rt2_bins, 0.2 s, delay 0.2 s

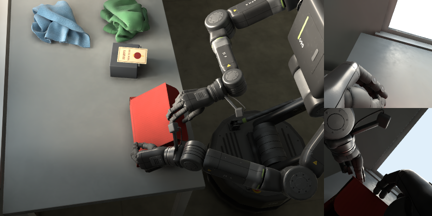R 533 131 925, 51 10 -85, 84 16 52, 46, tips 15 16 124, 24 77 125, 7 78 125, -10 40 66, -21 39 59. L 675 189 881, 23 -72 -65, -93 -37 8, 0, tips 15 -42 124, 24 -50 125, 6 -50 125, -10 -40 63, -21 -40 57. Base. Camera 776 754 2057, -15 -51 -85, -98 17 7

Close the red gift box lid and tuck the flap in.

0 128 128 128 128 128 128 141 128 128 128 128 128 128 128 128 128 128 128 128 128 128 128 130 122 127 129 130 126 255 128 128 128 128 128 128 128 128 128 128 127 128 128 127 128 128 128 128
